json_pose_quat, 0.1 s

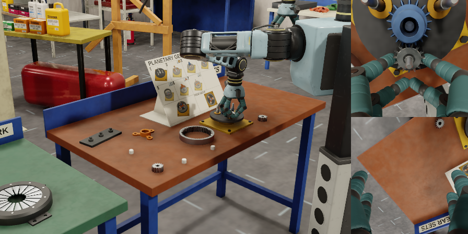R 564 -79 363, 0 0 -100, 0 100 0, 112, tips 19 -66 131, 19 66 131, -19 66 131, -19 -66 131. L 385 231 68, 0 0 -100, 0 -100 0, 33, tips 19 24 130, 19 -25 131, -19 -6 125, -19 7 125. Base. Camera -1178 924 723, 89 -25 -37, -27 -96 1
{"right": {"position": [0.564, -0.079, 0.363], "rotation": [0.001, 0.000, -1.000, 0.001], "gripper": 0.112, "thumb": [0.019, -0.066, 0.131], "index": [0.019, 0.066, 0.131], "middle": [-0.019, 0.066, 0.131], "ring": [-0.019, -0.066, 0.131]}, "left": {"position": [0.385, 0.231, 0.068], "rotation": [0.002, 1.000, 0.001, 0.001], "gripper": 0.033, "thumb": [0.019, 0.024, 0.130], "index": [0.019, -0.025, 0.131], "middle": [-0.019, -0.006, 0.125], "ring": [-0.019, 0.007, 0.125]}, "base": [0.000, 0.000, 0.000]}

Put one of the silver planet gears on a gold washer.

{"right": {"rotation": [0.001, 0.000, -1.000, 0.000]}, "left": {"position": [0.386, 0.230, 0.067], "rotation": [0.002, 1.000, 0.001, 0.002], "gripper": 0.018, "thumb": [0.019, 0.013, 0.127], "index": [0.019, -0.007, 0.124], "middle": [-0.019, -0.004, 0.124], "ring": [-0.019, 0.004, 0.124]}}
